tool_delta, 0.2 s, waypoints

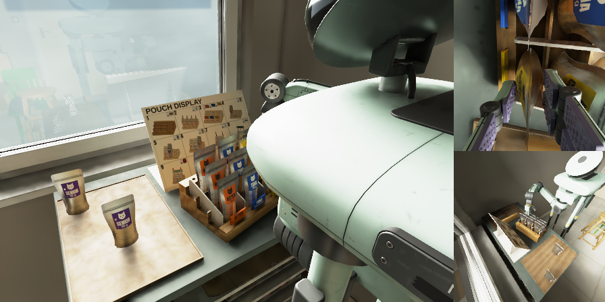R 135 453 751, 1 100 1, -73 0 68, 31. Base. Camera 585, 0 48 88, 100 0 0

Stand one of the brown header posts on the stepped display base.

R500500494500500500499 B500500500
